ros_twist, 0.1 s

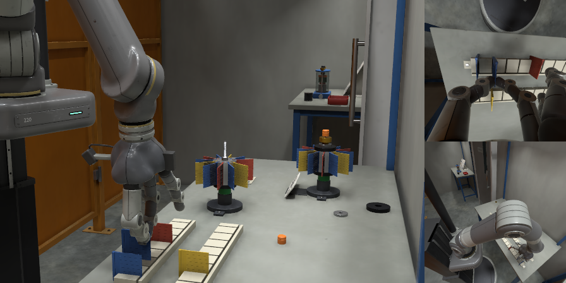R 504 -28 946, -5 12 -99, -39 91 13, 0, tips 0 -11 175, 30 108 170, 0 8 178, -30 109 168. Base. Camera 1180 -692 1296, -61 77 -20, 79 62 0

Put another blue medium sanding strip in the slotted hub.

twist: {linear: {x: -0.020, y: 0.124, z: 0.176}, angular: {x: 0.00, y: 0.00, z: 0.00}}
gripper: {position: 0.000}
thumb: {thumb_x: 0.000, thumb_y: 0.000, thumb_z: 0.000}
index: {index_x: 0.000, index_y: -0.029, index_z: 0.008}
middle: {middle_x: 0.000, middle_y: 0.000, middle_z: 0.000}
ring: {ring_x: 0.000, ring_y: -0.016, ring_z: 0.004}
cmd_vel: {linear: {x: 0.000, y: 0.000}, angular: {z: 0.00}}
